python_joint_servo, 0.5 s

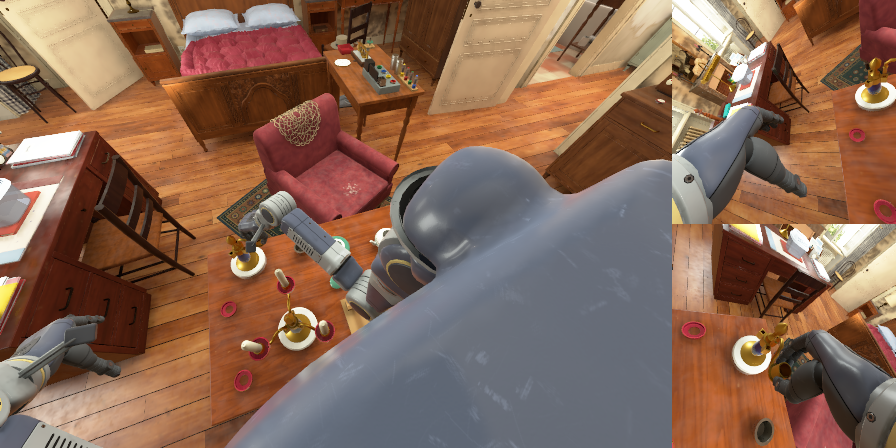R joints -6 12 0 92 12 -68 -20, 507 -118 228, 0 0 -100, 91 41 0, 18, tips 16 32 123, 24 64 125, 6 65 125, -10 43 56, -22 42 51. L joints 35 16 -26 126 12 -103 -1, 421 240 386, 0 0 -100, -100 0 0, 96, tips 15 12 123, 21 -106 124, 4 -106 125, -13 -107 122, -28 -104 102. Torso joints 803. Base. Head -45 57. Camera 83 -49 871, 38 -38 -84, -71 -71 0
right.servo_j([-0.096, 0.204, 0.001, 1.605, 0.210, -1.194, -0.345])
right.gripper.move(0.018)
right.move_thumb(0.016, 0.032, 0.123)
right.move_index(0.024, 0.064, 0.125)
right.move_middle(0.006, 0.065, 0.125)
right.move_ring(-0.010, 0.043, 0.056)
right.move_little(-0.022, 0.042, 0.051)
left.servo_j([0.615, 0.278, -0.460, 2.206, 0.207, -1.802, -0.014])
left.gripper.move(0.096)
left.move_thumb(0.015, 0.012, 0.123)
left.move_index(0.021, -0.106, 0.124)
left.move_middle(0.004, -0.106, 0.125)
left.move_ring(-0.013, -0.107, 0.122)
left.move_little(-0.028, -0.104, 0.102)
torso.move(0.803)
base.move(0.000, 0.000, 0.000)
head.move(-0.785, 1.001)

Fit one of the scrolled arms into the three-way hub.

right.servo_j([-0.131, 0.224, -0.028, 1.595, 0.112, -1.218, -0.284])
right.gripper.move(0.003)
right.move_thumb(0.018, 0.057, 0.113)
right.move_index(0.021, 0.050, 0.120)
right.move_middle(0.006, 0.051, 0.119)
right.move_ring(-0.011, 0.043, 0.056)
right.move_little(-0.021, 0.041, 0.051)
left.servo_j([0.615, 0.279, -0.459, 2.205, 0.208, -1.801, -0.014])
